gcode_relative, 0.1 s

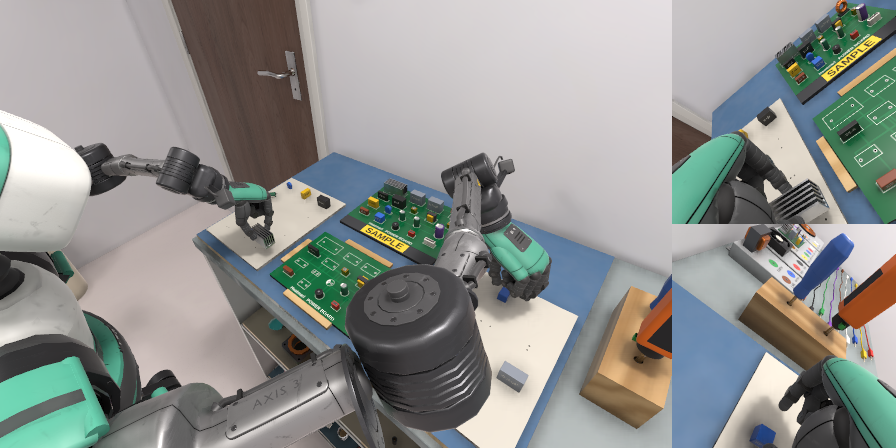R 666 -353 61, 0 0 -100, -1 -100 0, 21, tips 15 21 124, 15 71 125, 7 44 74, -10 40 66, -21 39 59. L 470 109 86, 0 0 -100, -100 -1 0, 12, tips 14 -25 125, 15 -60 126, 6 -45 63, -10 -42 56, -22 -41 52. Base. Camera 216 -425 551, 51 57 -64, 69 -72 -10

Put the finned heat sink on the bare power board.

T1 G91 G1 X0.0 Y0.0 Z0.0 A0.0 B0.0 C0.0 S21.3
T2 G91 G1 X17.4 Y-16.9 Z-0.3 A-0.1 B-0.2 C0.0 S0.0
T2 M100 (little) -0.5 -1.3 -1.2
